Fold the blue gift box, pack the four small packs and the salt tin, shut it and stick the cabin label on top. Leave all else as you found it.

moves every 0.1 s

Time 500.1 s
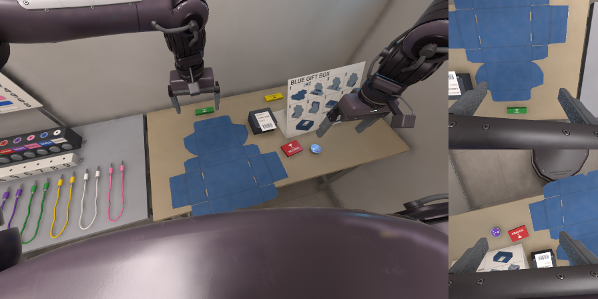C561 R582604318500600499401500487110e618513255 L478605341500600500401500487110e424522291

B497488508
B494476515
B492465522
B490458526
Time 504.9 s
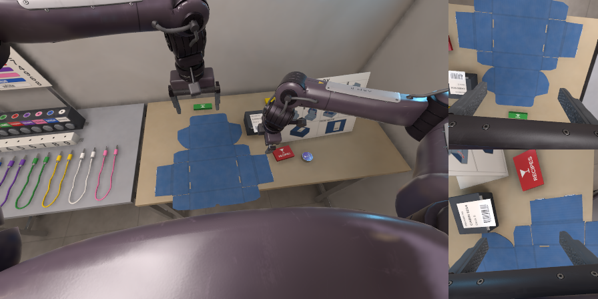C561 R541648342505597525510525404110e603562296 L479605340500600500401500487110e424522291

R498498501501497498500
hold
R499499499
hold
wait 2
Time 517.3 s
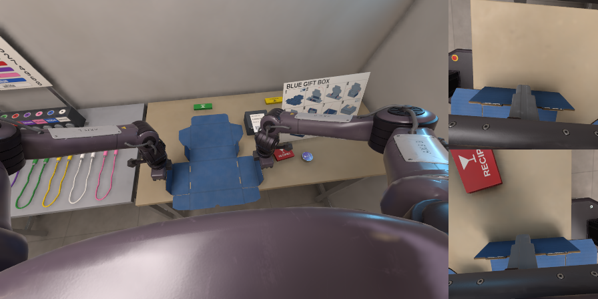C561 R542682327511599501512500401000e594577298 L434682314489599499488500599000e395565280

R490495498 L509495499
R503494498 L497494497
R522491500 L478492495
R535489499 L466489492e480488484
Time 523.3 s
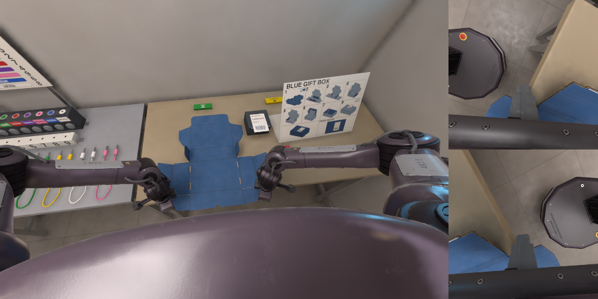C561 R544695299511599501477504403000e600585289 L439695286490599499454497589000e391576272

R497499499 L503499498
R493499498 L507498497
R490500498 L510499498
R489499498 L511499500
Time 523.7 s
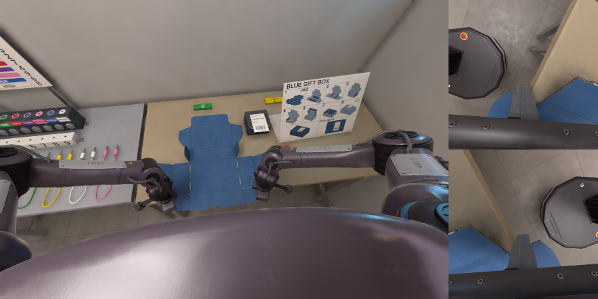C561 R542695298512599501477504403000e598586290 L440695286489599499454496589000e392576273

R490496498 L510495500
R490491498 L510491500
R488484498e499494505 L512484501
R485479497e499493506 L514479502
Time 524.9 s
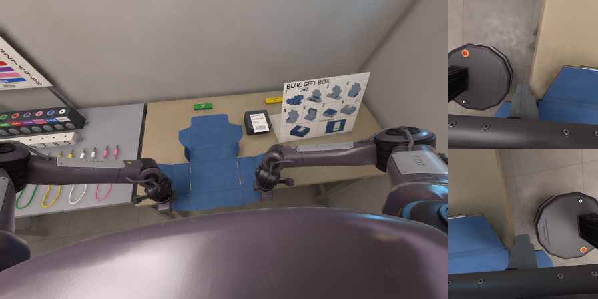C561 R542695299511599501507501400000e599584291 L440694286490599499483499599000e393574274

R491498498499491500500 L510498501499508500500
R491494498 L510495501
R488486498 L512487501
R485479497 L515479502501500498500e501490506
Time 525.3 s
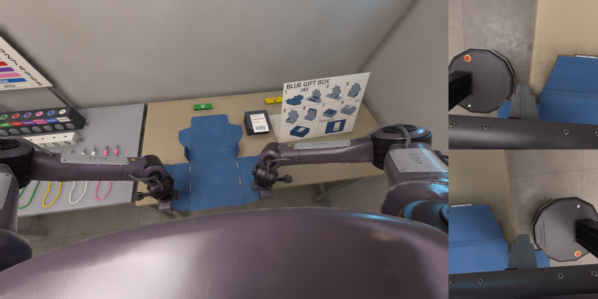C561 R541691299512599501512500401000e597584292 L442691287488599498488500599000e394574276

R481478497 L520477502
R477481497 L524480503
R465486496500501506500e486500510 L535485505501500493500
R455491495499501511500 L545491506501500489500
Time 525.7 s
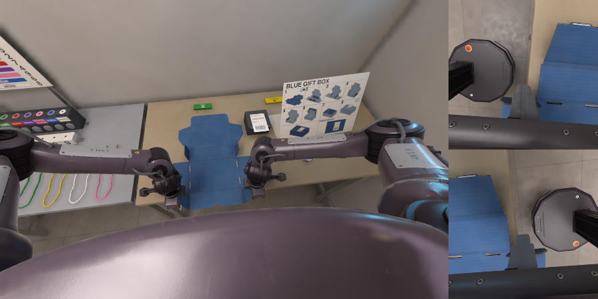C561 R531683298508600501512500401000e593583296 L451683289493600500488500599000e396570280

R457499495498500512500 L543499504501500489500
R462507494499500511500 L538507503501499489500
R470515495499500509500 L530514502501499491500
R478518496500500506500 L522518501501500494500e511512503
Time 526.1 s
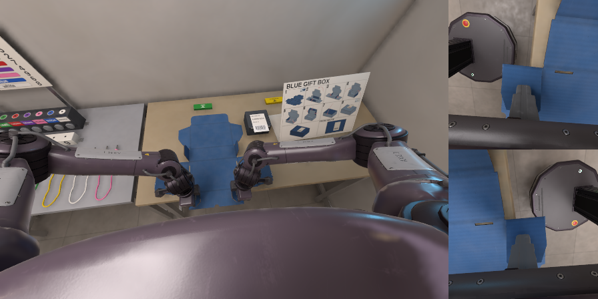C561 R515686296492600499512500401000e589587296 L467686290508600501488500599000e400575280

R487517498500500503500 L514518500
R493514498 L508514500
R497509499 L503508500501500499500
hold
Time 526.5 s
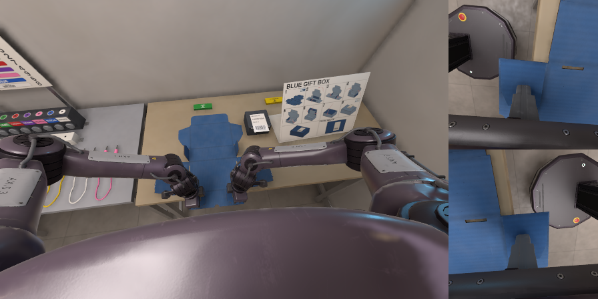C561 R511693295490599499512500401000e586591295 L472692290511599502488500599000e403579281

R502495499 L497495498500500500500
R506487499 L494487498
R515479501501500498500 L485479497500500502500
R525475502501500496500 L475476496500500504500
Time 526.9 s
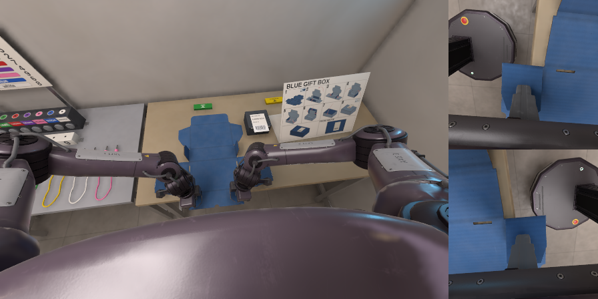C561 R514687295491600499512500401000e589588295 L468687290509600501488500599000e400576280

R534480503501500495500e518482499 L466481495499500506500
R538488501500500494500 L464488498499500506540
R530493490500500495500 L479494516500500501540e492488497
R519495478 L497497535500500496540e501492504
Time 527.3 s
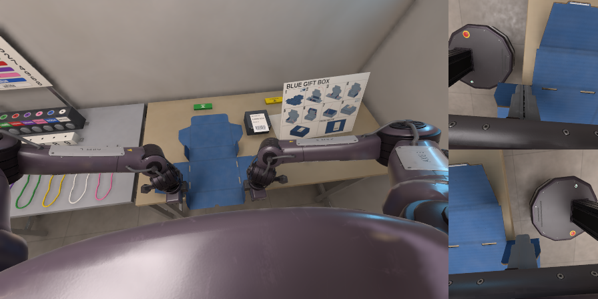C561 R529681294499600500512500401000e598582293 L456681294505600501488500599008e393569277

R512496472500500499500 L507498546501500494540e509495510
R507496472500501499500 L513499548501500494540
R496497480 L525500539501500495540
R487499489500500499500 L538502526501500496537
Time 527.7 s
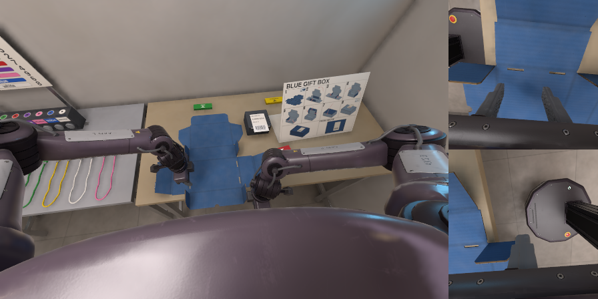C561 R530679284500600500511500401000e600582290 L464681313513599502488500599065e399569282

R489500496 L546503514
L549504508
L549509505e544513517
L545514503
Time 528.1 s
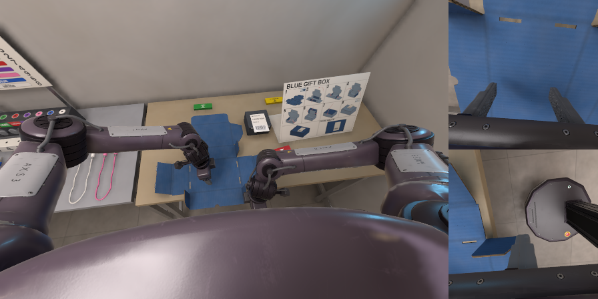C561 R528679283500600500512500401000e597584292 L485685317514599502488500599081e415575290

L530520501
L512524500
L501520500
L498512499
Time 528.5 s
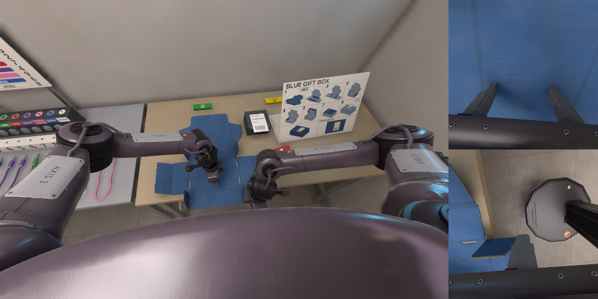C561 R528680283500600500512500401000e597584292 L491694317514599502488500599081e425581290

L499508499
R500499499 L499507499500500500500
hold
L499507499
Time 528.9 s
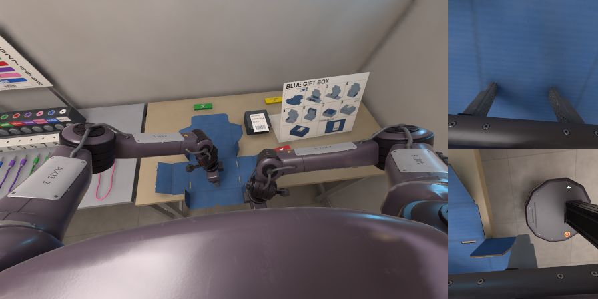C561 R528680284500600500512500401000e597584293 L491694318514599502488500599081e426582291

hold
hold
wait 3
R499500501
hold
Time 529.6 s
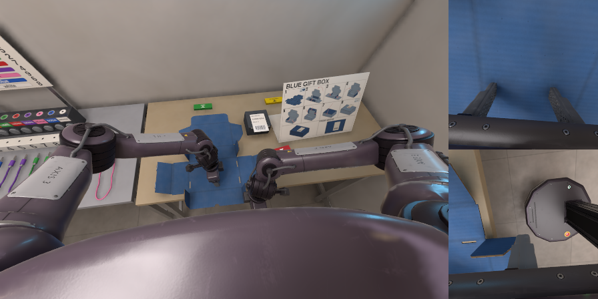C561 R528680284500600500512500401000e597584293 L491694318514599502488500599081e426582291

R500500500
hold
hold
R491499504
R483497509
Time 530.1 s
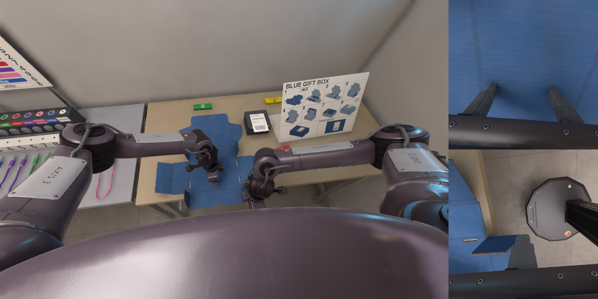C561 R526680285500600500512500401000e596585294 L491694318513599502488500599081e426582291

R486492516
R493488521
R495486526
R494488534
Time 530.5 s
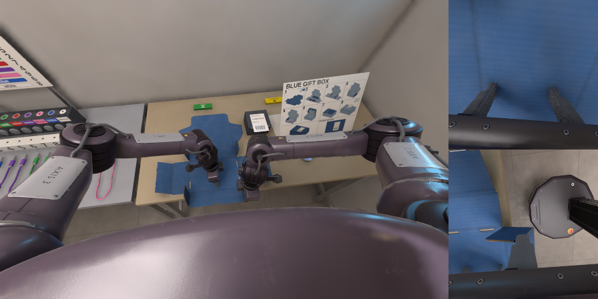C561 R522675293501600499512499401000e592583298 L491694319514599502488500599081e426582292

R493494539e492490511
R492501541
R493507538
R496512533
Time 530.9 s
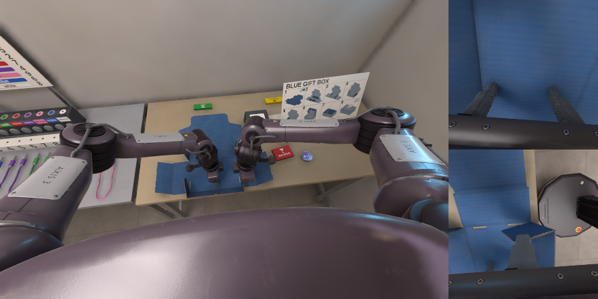C561 R519674310500600500512500401000e587580302 L491694319514599502488500599080e426582292

R498514527
R499511521501500501500
R499494517503500501500
R499476518505500501500
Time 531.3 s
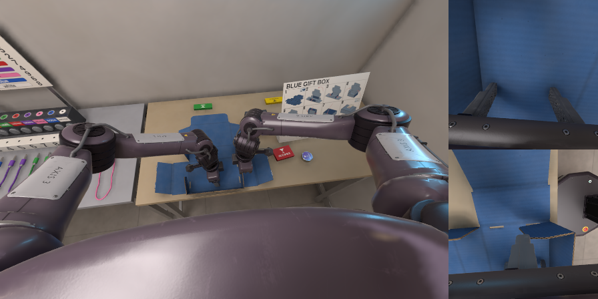C561 R518673321499600502512502401000e585580302 L491694318514599502488500599080e426582291

R497476529507500501500
R496486542508500501500
R496494548508500501500e489492508
R496497550508500500500e487492509
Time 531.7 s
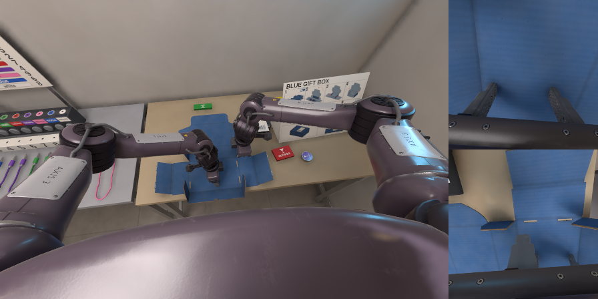C561 R516668336498599512511512401000e584575305 L491694318514599502488500599080e426582291

R496499550508500500500
R495500549507500501500
R496506545507500501500
R497514538506500501500
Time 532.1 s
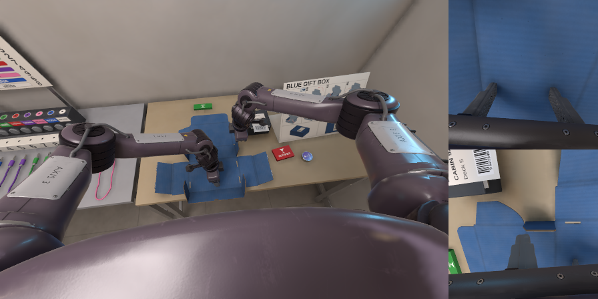C561 R514670360497597523511524403000e577574308 L491694318514599502488500599080e426582291

R498522522504500501500
R499524507
R500516499
hold
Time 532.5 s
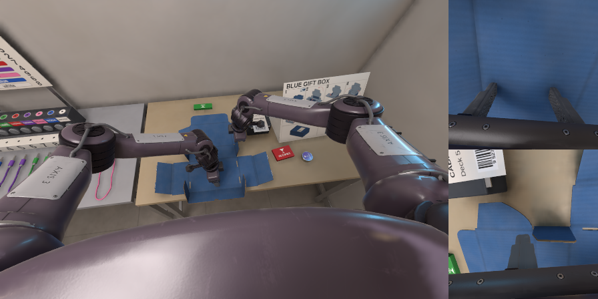C561 R514677363497597526511526404000e573578307 L491694318514599502488500599080e426582291

R501501499
hold
R500501498
R500501493500501499500
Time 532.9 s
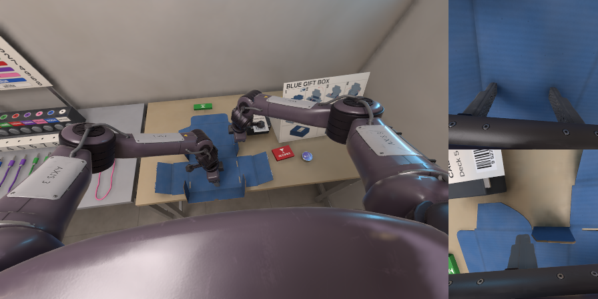C561 R514678363497597526511526404000e573578307 L491694318514599502488500599080e426582291

R501500488
R502496486
R502491483
R502490473e513495498
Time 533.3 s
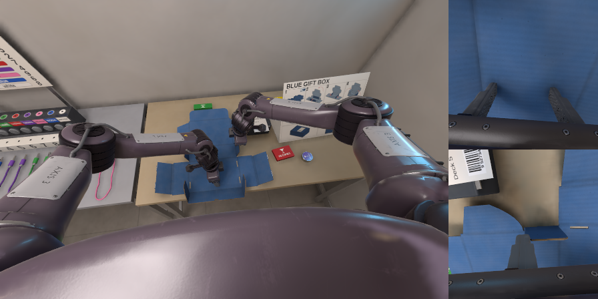C561 R515675357498596527510527404000e577578306 L491694318514599502488500599080e426582291

R501490465e515495497
R502495459
R502502458
R502510461
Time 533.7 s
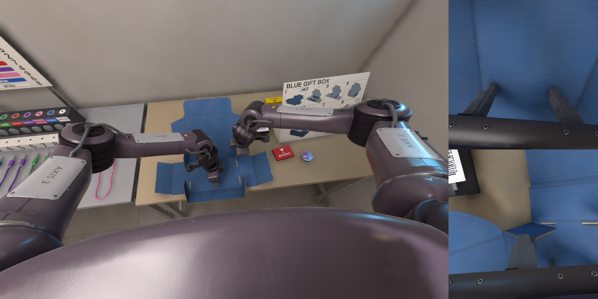C561 R515672343498596527510527404000e584577304 L491694318514599502488500599080e426582291

R503515465
R503517471
R502515478
R501511487
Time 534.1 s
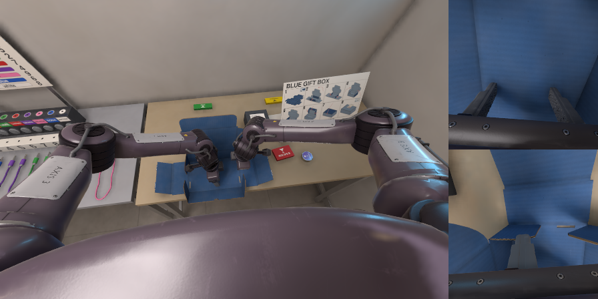C561 R516678330498596526510527404000e587580301 L491694318514599502488500599080e426582291

R501508494 L498505499500500500460
R500505498 L494494498500500502500
L489479497500500504500e493484505
L486462497500500506500
